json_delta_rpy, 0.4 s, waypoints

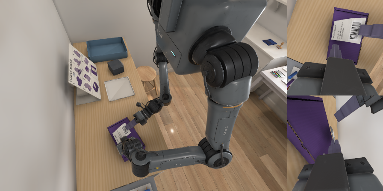R 299 119 144, 87 24 -42, 41 11 91, 0. L 350 208 142, 19 -40 -90, -96 -28 -8, 0. Base. Camera 344 437 930, -21 -54 -81, -95 29 6

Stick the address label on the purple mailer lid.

{"right": {"position": {"x": -14.7, "y": -4.1, "z": -41.3}}, "left": {"position": {"x": 3.8, "y": -16.8, "z": -5.0}}, "base": {"forward": -0.1, "left": 0.1, "turn_left": 0.0}}
